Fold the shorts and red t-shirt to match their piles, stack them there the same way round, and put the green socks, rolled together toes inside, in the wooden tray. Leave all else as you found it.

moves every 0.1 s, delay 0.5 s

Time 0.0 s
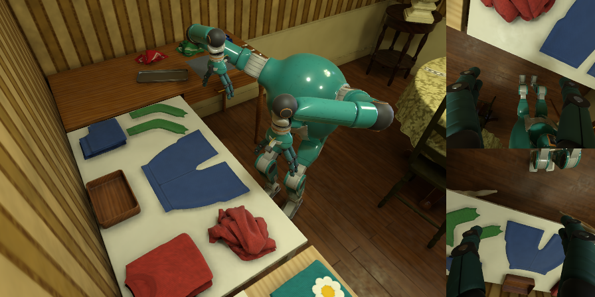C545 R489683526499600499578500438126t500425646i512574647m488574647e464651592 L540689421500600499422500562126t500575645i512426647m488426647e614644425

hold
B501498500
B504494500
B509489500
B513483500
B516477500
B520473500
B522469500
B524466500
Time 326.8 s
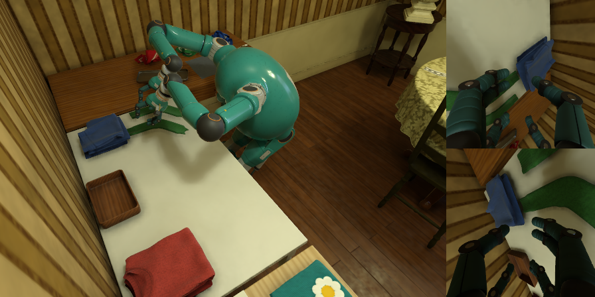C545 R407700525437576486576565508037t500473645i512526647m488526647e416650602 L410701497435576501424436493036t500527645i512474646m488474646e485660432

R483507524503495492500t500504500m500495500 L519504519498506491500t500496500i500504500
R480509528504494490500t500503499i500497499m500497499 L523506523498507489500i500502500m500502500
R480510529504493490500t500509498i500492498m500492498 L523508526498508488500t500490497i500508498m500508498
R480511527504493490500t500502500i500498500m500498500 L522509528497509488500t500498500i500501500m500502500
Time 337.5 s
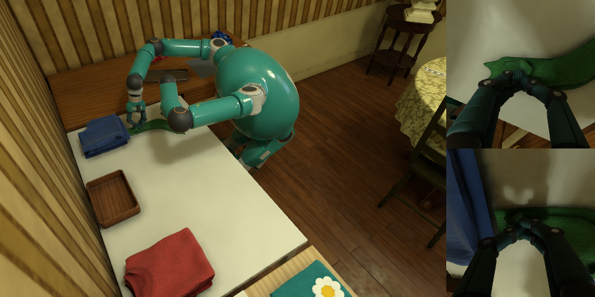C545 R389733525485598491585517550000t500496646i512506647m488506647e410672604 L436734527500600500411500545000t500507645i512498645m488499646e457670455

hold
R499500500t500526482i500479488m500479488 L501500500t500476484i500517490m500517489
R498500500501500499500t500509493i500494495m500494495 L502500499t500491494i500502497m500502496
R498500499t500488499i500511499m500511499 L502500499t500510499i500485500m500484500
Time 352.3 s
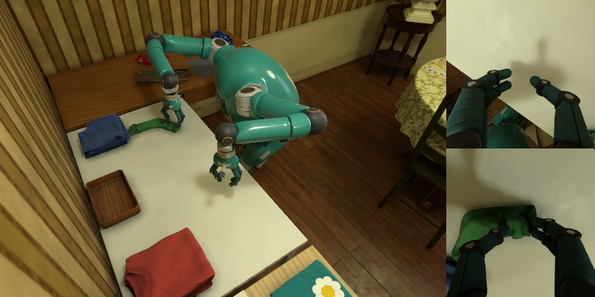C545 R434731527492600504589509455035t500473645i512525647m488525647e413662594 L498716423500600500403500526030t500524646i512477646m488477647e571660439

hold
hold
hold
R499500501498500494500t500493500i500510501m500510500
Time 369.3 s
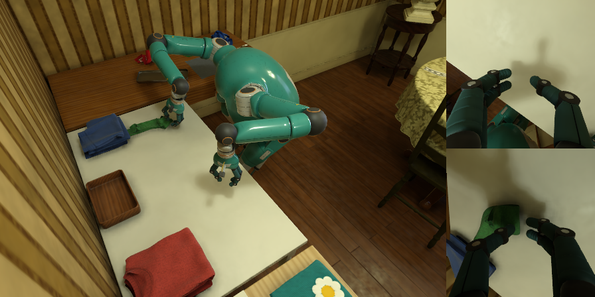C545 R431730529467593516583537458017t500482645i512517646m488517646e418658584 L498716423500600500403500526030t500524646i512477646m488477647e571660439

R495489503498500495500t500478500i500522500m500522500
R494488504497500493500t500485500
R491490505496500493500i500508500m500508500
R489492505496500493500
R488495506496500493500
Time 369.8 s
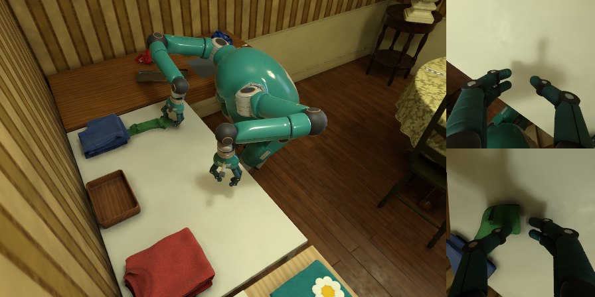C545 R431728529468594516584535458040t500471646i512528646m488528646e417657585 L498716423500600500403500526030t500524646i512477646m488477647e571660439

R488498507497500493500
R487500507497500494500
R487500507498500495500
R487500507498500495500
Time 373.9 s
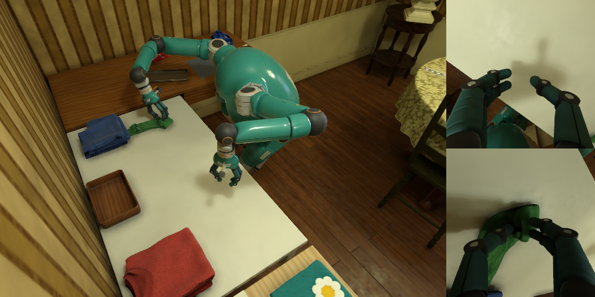C545 R417731536533593483583463459022t500481646i512520647m488520647e410677620 L498716423500600500403500526030t500524646i512477646m488477647e571660438

R500500500498501495500t500505500i500495500m500495500
R500501499497500494500t500506500i500495500m500494500
R500501500497500494500t500506500i500495500m500494500
R500501500498500495500t500506500i500494500m500494500
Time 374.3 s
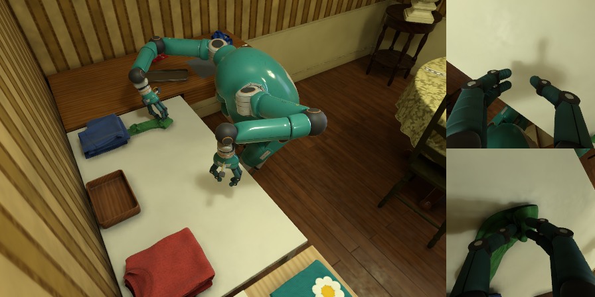C545 R418732536537591482582459459011t500486646i512514647m488514647e409678621 L498716423500600500403500526030t500524646i512477646m488477647e571660438

Rt500507499i500494500m500492499
Rt500502498i500493499m500491498
Rt500510496i500492497m500490496
Rt500523488i500484492m500482491
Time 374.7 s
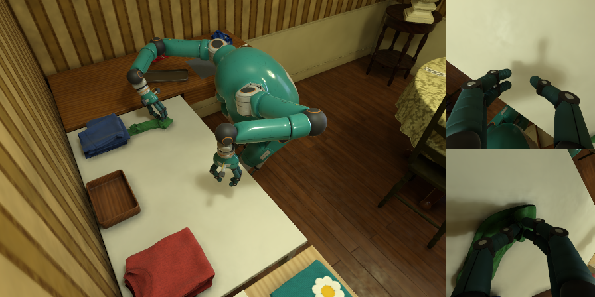C545 R418732536544587478578451461001t500491646i512509647m488510648e410681622 L498716423500600500403500526030t500524646i512477646m488477647e571660438

Rt500533480i500477486m500475485
Rt500535477i500474485m500472484
Ri500475485
hold
Rt500533478
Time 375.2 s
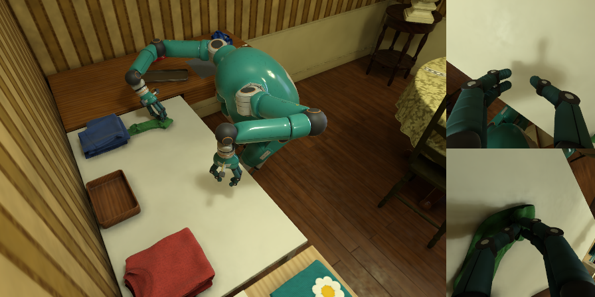C545 R418732536547585477576448462000t500492647i512506648m488507649e409682622 L498716423500600500403500526030t500524646i512477646m488477647e571660438

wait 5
R502498499
R504496498
R507496496499500499500
R509497495
R509498495
R509498495500500499500
R510499495
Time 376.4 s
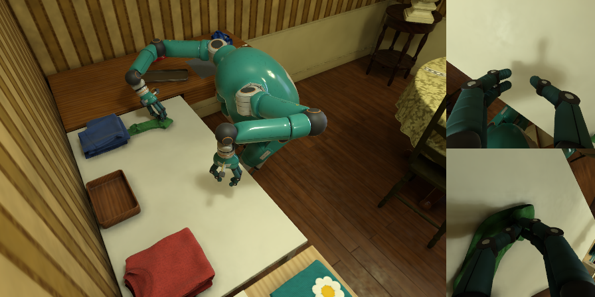C545 R419731536547585477576448462000t500493647i512505647m488507648e409682622 L498716423500600500403500526030t500524646i512477646m488477647e571660438

R510499495499500499500e500498499
R509499495499500499500e500498499
R509500495e500500498
R510500494500500498500e500501497
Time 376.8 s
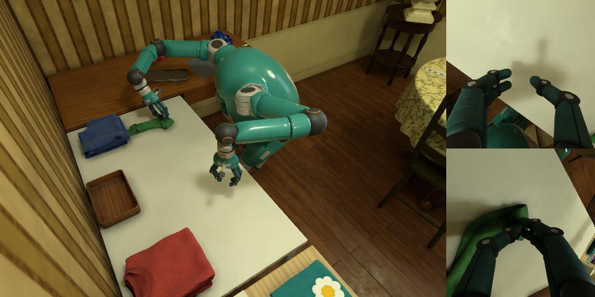C545 R422730533548585476576447462000t500493647i512505647m488507648e409682621 L498716423500600500403500526030t500524646i512477646m488477647e571660438

R510500494499500498500
R509501494499500498500
R509502495499500497500
R508504496498501497500
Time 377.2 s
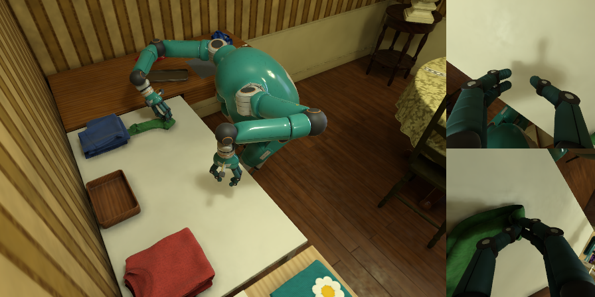C545 R427730531549584476575445463000t500493647i512505647m488507648e409681619 L498716423500600500403500526030t500524646i512477646m488477647e571660438

R508505496498501497500
R506505497498500497500
R504504498
R502502499500500499500
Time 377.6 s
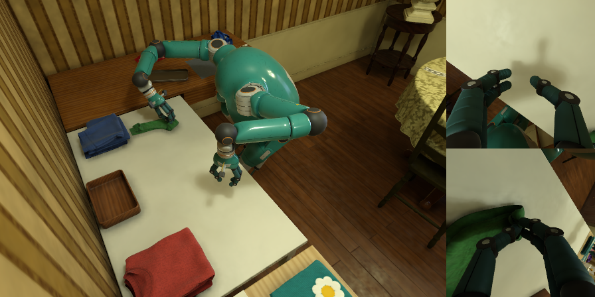C545 R431730529551582475574443463000t500493647i512505647m488507648e409683618 L498716423500600500403500526030t500524646i512477646m488477647e571660438

R501501499
hold
hold
R499499501502500505500i500476486m500473485
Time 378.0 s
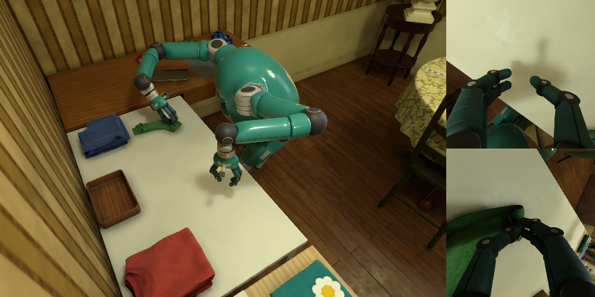C545 R434732527555579472571439465000t500493647i512505647m488507648e409685618 L498716423500600500403500526030t500524646i512477646m488477647e571660438

R499499501504500509500t500522486i500485491m500483490
R499499500506500511500t500500495i500503497m500501496
R500499500506500511500t500485498i500516499m500514498
R499500501506500512500t500482500i500518500m500516499
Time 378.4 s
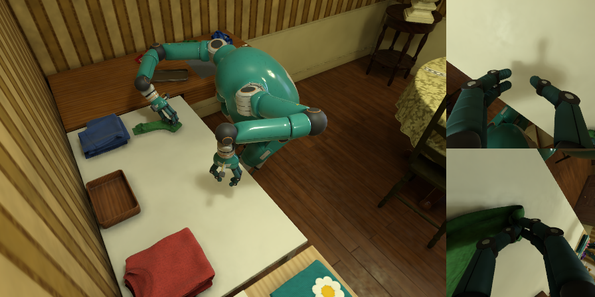C545 R434732527555579473570438465000t500493647i512505647m488507648e409686617 L498716423500600500403500526030t500524646i512477646m488477647e571660438

R499500501505500512500t500482501i500517501m500516500
R499500500505500511500t500492501i500508501m500507501e501483490
R499500500506500511500t500498500i500502500
R499500501506500511500t500501500
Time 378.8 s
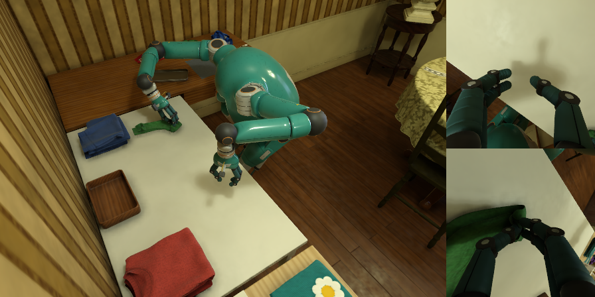C545 R434732527544587478578451461000t500492645i512507646m488509646e409680614 L498716423500600500403500526030t500524646i512477646m488477647e571660438

R499500501506499511500i500499500m500499500
R499502501506499511500t500501500
R499501501506500511500
R498501501505500511500
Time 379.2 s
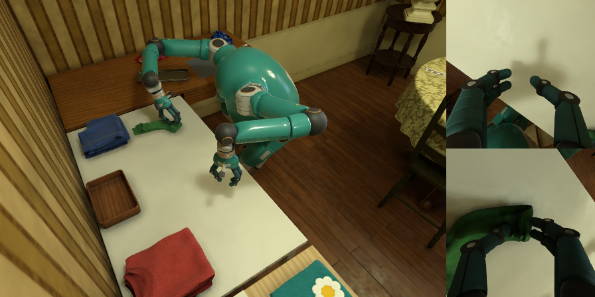C545 R433732527529595485585468457033t500474645i512524647m488524646e409673610 L498716423500600500403500526030t500524646i512477646m488477647e571661438

R498502501505500511500
R499502501506500512500
R500501500505500511500
R500500500503500507500
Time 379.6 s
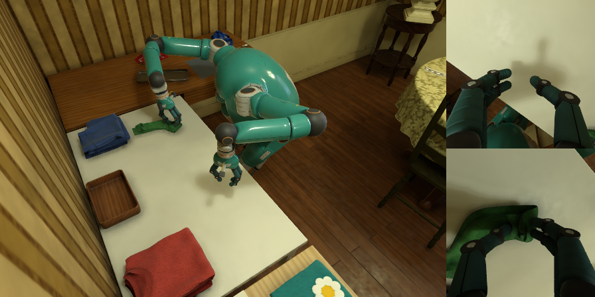C545 R432733528512599494589487456031t500475645i512523647m488523647e411667604 L498716423500600500403500526030t500524646i512477646m488477647e571661438

hold
hold
hold
hold
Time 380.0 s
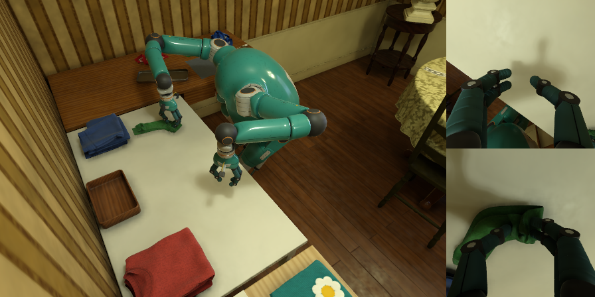C545 R431733528495600502589505455031t500476645i512523647m488523647e413663597 L498716423500600500403500526030t500524646i512477646m488477647e571661438

hold
R500499500501500502500t500503500i500497500m500497500
R501497500503500506500t500505499i500496499m500495499
R502495499505500509500t500502500i500497500m500497500e507487484
R502493499505500510500t500507498i500494498m500494498e510484480
R503494499505500511500t500499500i500501500m500501500
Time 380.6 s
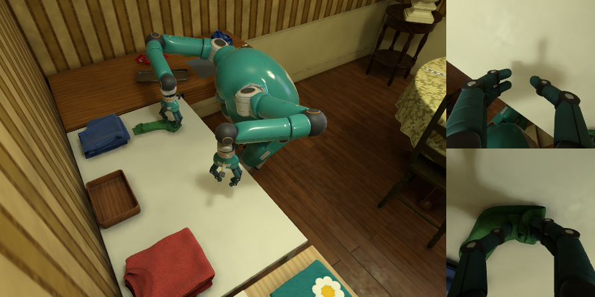C545 R431733529491600504589510455030t500476645i512523647m488523647e413663596 L498716423500600500403500526030t500524646i512477646m488477647e571661438

R504496499505500510500t500499501i500501501m500501501
R504497498504500507500i500502501m500502501
R505497497
R507497497
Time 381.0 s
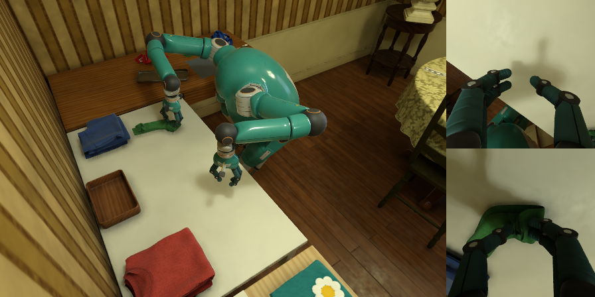C545 R431731528480597510587522456022t500480645i512519646m488519646e416658590 L498716423500600500403500526030t500524646i512477646m488477647e571660438

R507498497
R507499497499500499500
R507499496499500498500
R507501496498500496500
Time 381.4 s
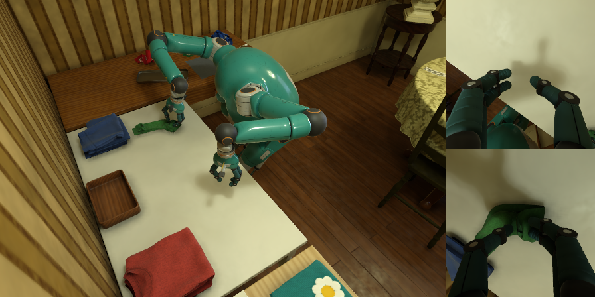C545 R433729528470594515584534458024t500479646i512520647m488520647e419655584 L498716423500600500403500526030t500524646i512477646m488477647e571660438

R506502497497500494500
R506503498496500492500
R505503497496500493500
R503504498498500495500
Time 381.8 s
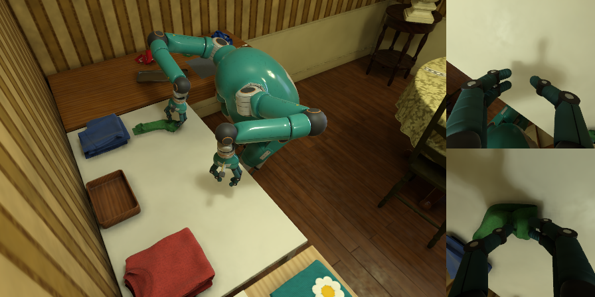C545 R436729526471595514585532457024t500479646i512520647m488520647e419655582 L498716423500600500403500526030t500524646i512477646m488477647e571660438

R503503498498500496500
hold
hold
hold
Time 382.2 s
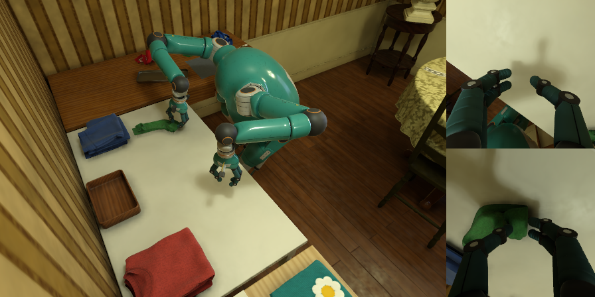C545 R439730525481598509587522456024t500479646i512520647m488520647e417658585 L498716423500600500403500526030t500524646i512477646m488477647e571660438

R499504501501500501500
R498507501501500502500
R498508500501500502500
R499507500501500503500
